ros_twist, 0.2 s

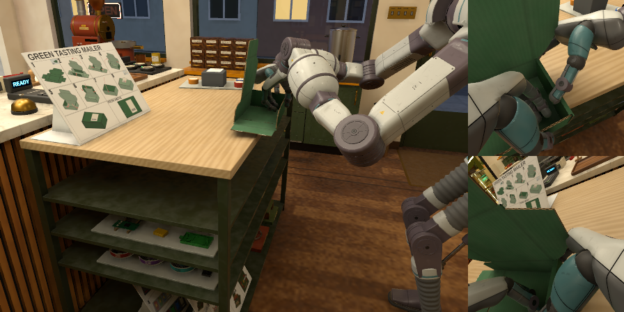R 767 -97 933, -22 82 -53, 97 15 -17, 101, tips 19 -7 152, 29 114 156, 5 116 155. L 676 -68 898, -27 -34 -90, -96 9 25, 28, tips 19 -37 152, 30 -85 155, 5 -86 155. Base. Camera 469 1294 1240, 26 -88 -39, -96 -29 1

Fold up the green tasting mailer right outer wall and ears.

right_twist: {linear: {x: 0.002, y: -0.001, z: 0.001}, angular: {x: 0.00, y: 0.00, z: 0.00}}
right_gripper: {position: 0.087}
right_thumb: {thumb_x: 0.003, thumb_y: 0.005, thumb_z: 0.007}
right_index: {index_x: 0.001, index_y: 0.010, index_z: -0.001}
right_middle: {middle_x: 0.000, middle_y: 0.000, middle_z: 0.000}
left_twist: {linear: {x: -0.017, y: 0.113, z: 0.172}, angular: {x: 0.14, y: -0.43, z: 0.15}}
left_gripper: {position: 0.028}
left_thumb: {thumb_x: 0.002, thumb_y: 0.032, thumb_z: 0.005}
left_index: {index_x: 0.000, index_y: -0.014, index_z: 0.000}
left_middle: {middle_x: 0.005, middle_y: -0.009, middle_z: -0.004}
cmd_vel: {linear: {x: 0.000, y: 0.000}, angular: {z: 0.00}}
